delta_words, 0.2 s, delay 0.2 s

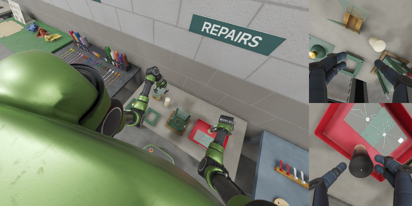R 541 891 235, -3 100 -1, -98 -3 -21, 59, tips 0 -39 146, 12 38 147, -12 37 146. L 56 770 532, 0 100 0, 97 0 -23, 59, tips 0 39 145, 12 -37 146, -12 -38 146. Base. Camera 1018, 0 88 48, 100 0 0

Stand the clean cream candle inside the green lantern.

R right 1 up 78 close 1t500500500i500500500m500500500 L right 59 down 57 near 4 ccw 16 tipleft 2 open 1t500500500i500500500m500500500 B500500500
